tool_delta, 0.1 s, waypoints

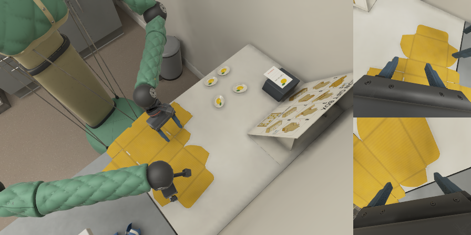R -116 861 115, -1 100 0, 45 0 -89, 110. L -94 830 325, 43 81 -40, -67 -1 -74, 70. Base. Camera 967, -9 90 43, 100 10 0

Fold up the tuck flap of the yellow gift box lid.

R514502511499501489500 L502522520499507501500 B500499500
